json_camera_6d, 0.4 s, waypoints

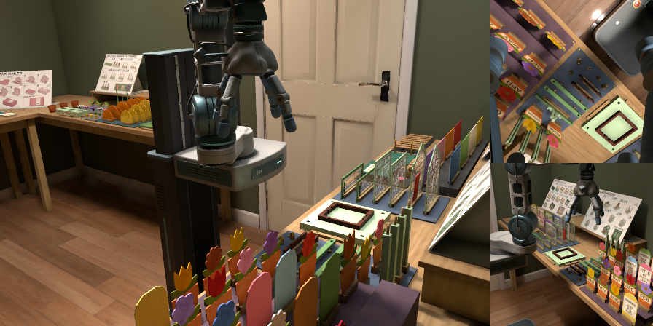R 15 -91 863, 4 95 32, 60 -28 75, 160, tips 0 -93 158, 93 0 158, 0 93 158, -93 0 158. Base. Camera 552, -4 -95 -32
{"arm": {"position": [0.015, -0.091, 0.863], "rotation": [-0.799, -0.163, 0.579, 0.600, -0.283, 0.748], "gripper": 0.160, "thumb": [0.000, -0.093, 0.158], "index": [0.093, 0.000, 0.158], "middle": [0.000, 0.093, 0.158], "ring": [-0.093, 0.000, 0.158]}, "base": [0.000, 0.000, 0.000]}

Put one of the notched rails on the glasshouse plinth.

{"arm": {"position": [0.020, -0.084, 0.870], "rotation": [-0.715, -0.199, 0.670, 0.698, -0.262, 0.667], "gripper": 0.142, "thumb": [0.000, -0.079, 0.157], "index": [0.080, 0.000, 0.157], "middle": [0.000, 0.080, 0.157], "ring": [-0.080, 0.000, 0.157]}, "base": [0.000, 0.000, -0.001]}
